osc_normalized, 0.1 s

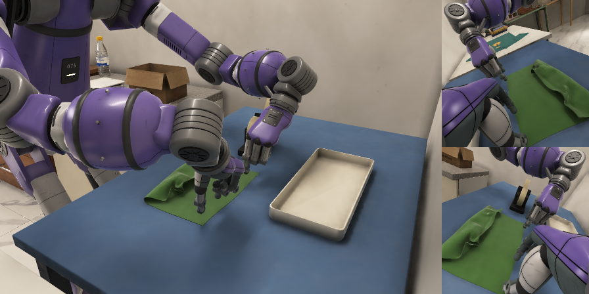R 538 -83 40, -21 1 -98, 1 100 0, 24, tips 15 19 124, 15 74 125, 6 43 74, -10 40 66. L 534 93 40, -21 -1 -98, -5 100 0, 25, tips 15 -20 124, 15 -75 126, 7 -44 75, -10 -40 66. Base. Camera 848 -525 396, -49 76 -42, 84 54 0

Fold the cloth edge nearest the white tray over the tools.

[-0.012, -0.003, -0.037, 0.000, 0.000, 0.000, 0.49, 0.000, 0.000, 0.000, 0.000, 0.000, 0.000, 0.000, 0.000, 0.000, 0.000, 0.000, 0.000, -0.013, -0.004, -0.037, 0.000, 0.000, 0.000, 0.48, 0.000, 0.000, 0.000, 0.000, 0.000, 0.000, 0.000, 0.000, 0.000, 0.000, 0.000, 0.000, 0.000, 0.000, 0.000]
